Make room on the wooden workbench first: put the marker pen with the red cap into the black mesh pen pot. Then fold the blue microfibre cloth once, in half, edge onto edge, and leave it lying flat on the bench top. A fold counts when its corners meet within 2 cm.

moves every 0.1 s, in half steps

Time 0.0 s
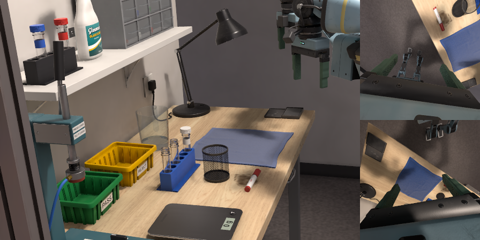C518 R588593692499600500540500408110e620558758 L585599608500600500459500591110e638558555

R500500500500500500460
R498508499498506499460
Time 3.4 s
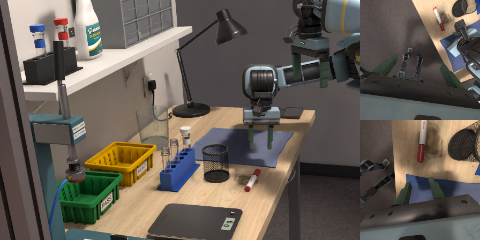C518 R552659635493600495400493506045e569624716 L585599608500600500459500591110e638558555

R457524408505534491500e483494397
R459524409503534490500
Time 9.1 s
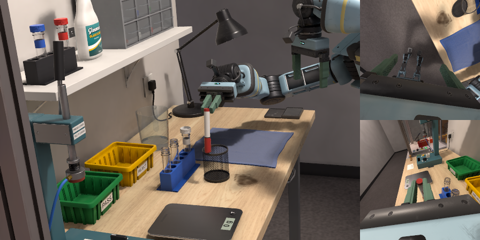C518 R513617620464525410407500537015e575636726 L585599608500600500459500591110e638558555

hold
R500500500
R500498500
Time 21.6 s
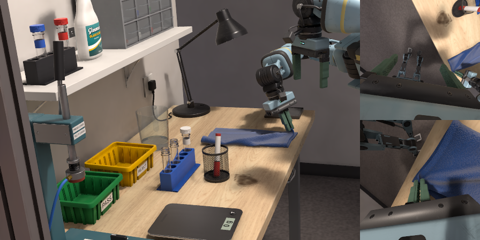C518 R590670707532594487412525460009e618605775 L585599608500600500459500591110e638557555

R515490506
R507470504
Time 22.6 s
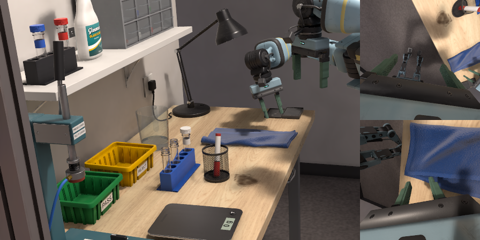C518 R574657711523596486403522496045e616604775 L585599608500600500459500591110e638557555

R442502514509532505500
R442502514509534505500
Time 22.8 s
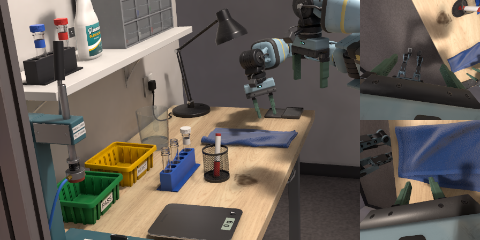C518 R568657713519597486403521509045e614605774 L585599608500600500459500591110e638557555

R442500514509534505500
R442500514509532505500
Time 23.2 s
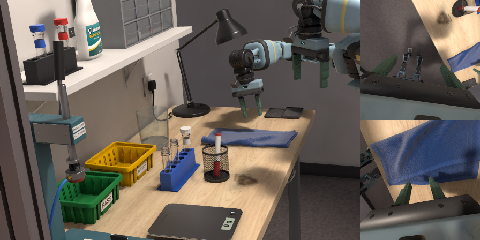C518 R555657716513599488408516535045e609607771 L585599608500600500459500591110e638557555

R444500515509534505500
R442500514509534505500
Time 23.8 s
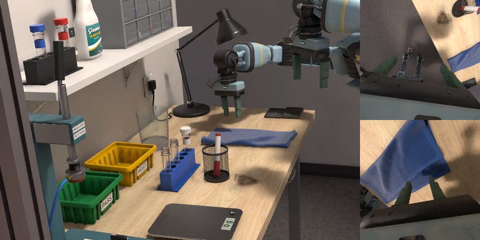C518 R536657720504600495428507569045e599610765 L585599608500600500459500591110e638558555

R444498515509532505500e471504477
R454500513507528504500e475506479
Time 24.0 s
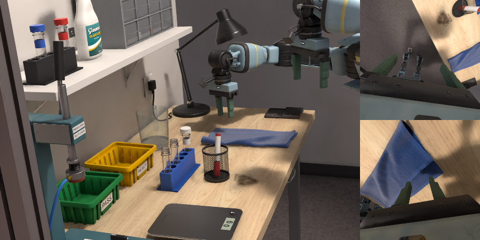C518 R529657722502600498437503577045e596610762 L585599608500600500459500591110e638558555

R465502510507522504500
R481502506504512502500
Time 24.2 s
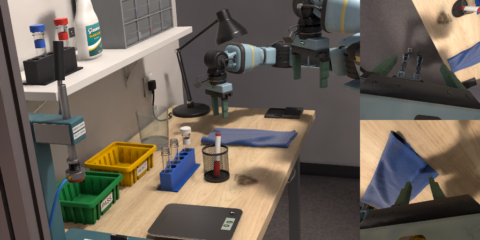C518 R525657723501600500444500583045e593611760 L585599608500600500459500591110e638558555

R495500502
hold
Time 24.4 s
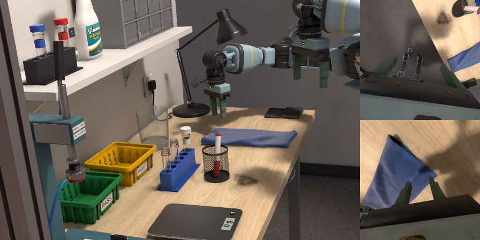C518 R524657723500600500445500584045e593611760 L585599608500600500459500591110e638558555

hold
R487518499502506501500
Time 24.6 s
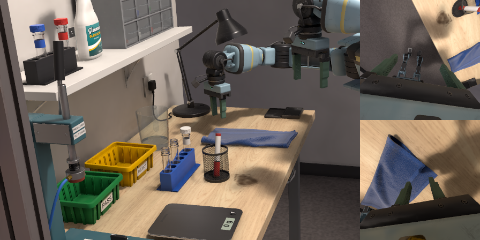C518 R524657723500600500446500584045e593611760 L585599608500600500459500591110e638558555

R473538499502512501500
R469554499500514500500
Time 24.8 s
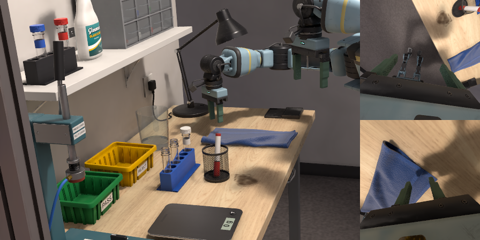C518 R521663723500600500450500587045e591612758 L585599608500600500459500591110e638558555

R469558499500514500500
R479550500500510500500
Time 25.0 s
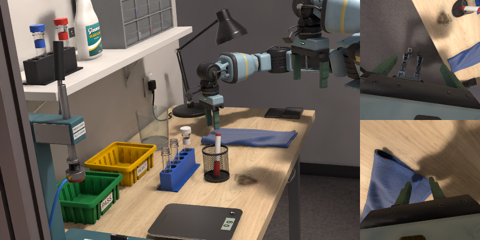C518 R518669723501600500454500589045e589614756 L585599608500600500459500591110e638558555

R493536501
R500520500
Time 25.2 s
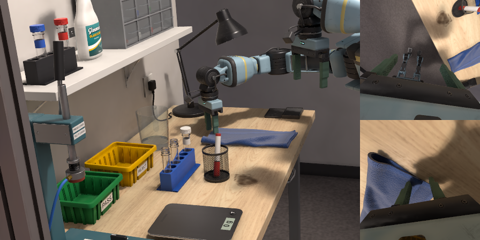C518 R517672723501600500455500589045e588615755 L585599608500600500459500591110e638558555

hold
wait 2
R500502500
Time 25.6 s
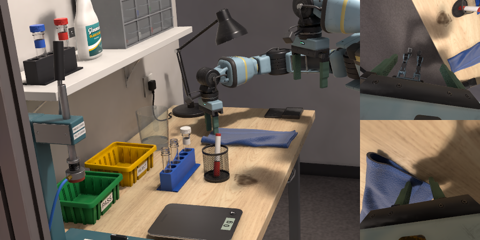C518 R517673723500600500455500589045e588616755 L585599608500600500459500591110e638558555

R500502500501500503500
R500502500
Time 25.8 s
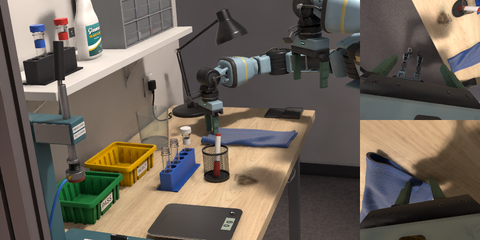C518 R517673723499600500455499589045e589616755 L585599608500600500459500591110e638558555

hold
hold
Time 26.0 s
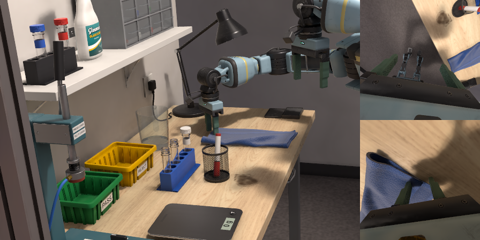C518 R517673723499600500455499589045e589616755 L585599608500600500459500591110e638558555

R501502494499500497489
R504502489499502497477
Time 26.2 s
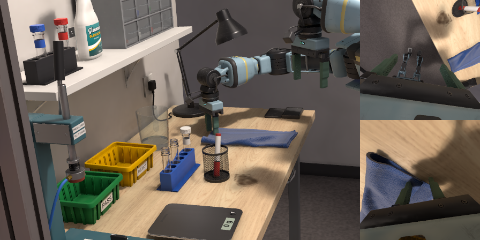C518 R517673722500600500455500589037e588616755 L585599608500600500459500591110e638558555

R504502489
R506502489500500500490
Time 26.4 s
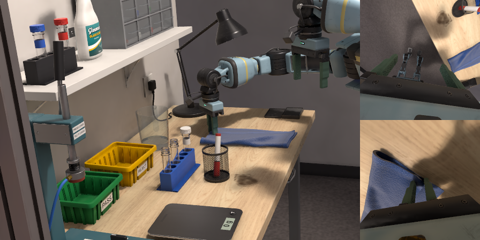C518 R518673721500600500456500590022e588616755 L585599608500600500459500591110e638558555

R506502489500500500490
R506500489500500500494
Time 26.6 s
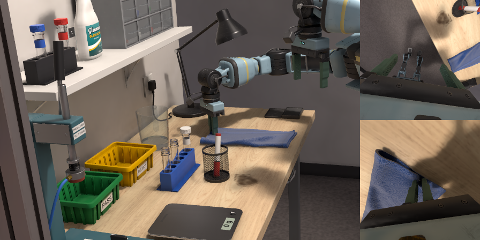C518 R519673720500600500456500590012e588616755 L585599608500600500459500591110e638558555

R505500491500498500494
R503500495
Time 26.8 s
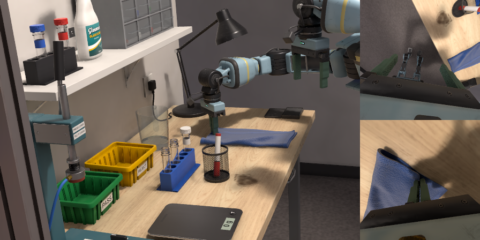C518 R519673719500600500455500590004e588616755 L585599608500600500459500591110e638558555

R502490501
R502480508
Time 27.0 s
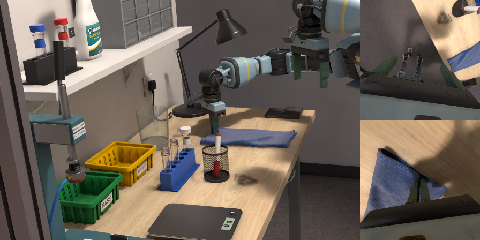C518 R519672719500600500455500589004e588616755 L585599608500600500459500591110e638558555

R502472513
R502470513
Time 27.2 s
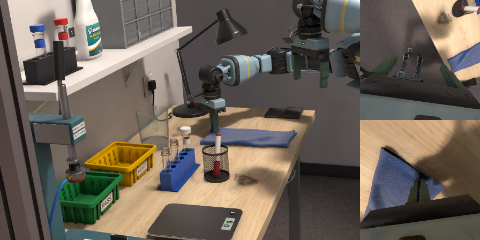C518 R520669720500600500455500589004e589615756 L585599608500600500459500591110e638558555

R502480508
hold
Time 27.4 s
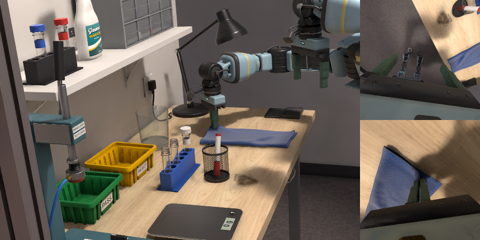C518 R520667721500600500455500589004e590614757 L585599608500600500459500591110e638558555

hold
hold
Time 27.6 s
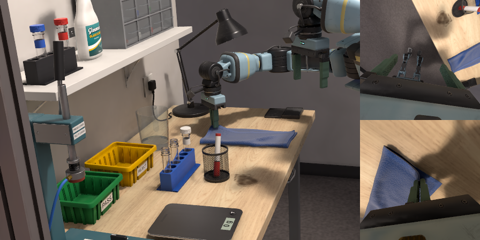C518 R520667721500600500455500589004e590614757 L585599608500600500459500591110e638558555

R504498509509502496500
R507498520518504492500
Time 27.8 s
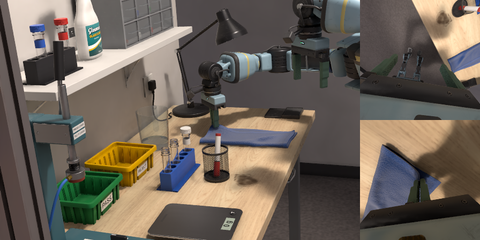C518 R521667723502600505456497590004e589614756 L585599608500600500459500591110e638558555

R511496526524504490500
R513496530529506489500
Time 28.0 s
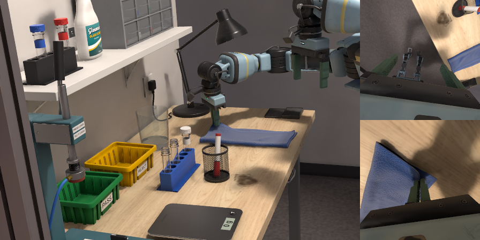C518 R522666726506599514458489590004e588614755 L585599608500600500459500591110e638558555

R513500530529506489500
R512504532526504489500
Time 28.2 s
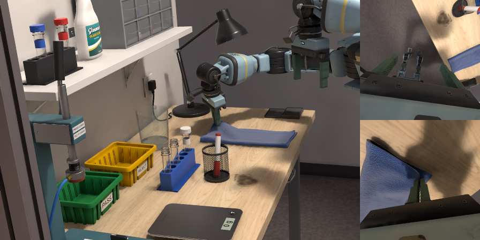C518 R523666729510596525459481589004e586614753 L585599608500600500459500591110e638558555

R506516531518502492500
R498526524511502497500
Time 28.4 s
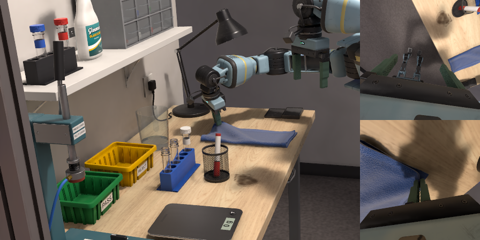C518 R523668732513594530460477588004e586615752 L585599608500600500459500591110e638558555

R497522514
hold
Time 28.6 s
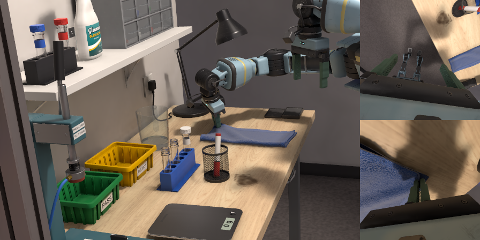C518 R523670733513594531460476588004e585616752 L585599608500600500459500591110e638558555

R500500500500500500500
hold
R499500502
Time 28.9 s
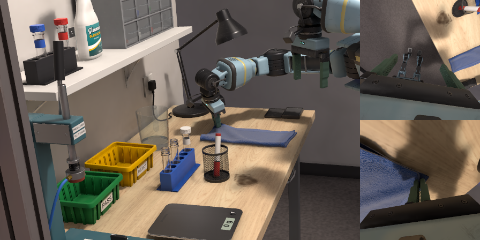C518 R523670733513594531460476588004e585616752 L585599608500600500459500591110e638558555

R501500507
R500498512
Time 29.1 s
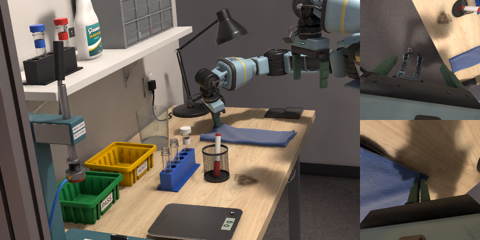C518 R523670734513594531460476588004e586615752 L585599608500600500459500591110e638558555

R497498514
R494500515500500500530
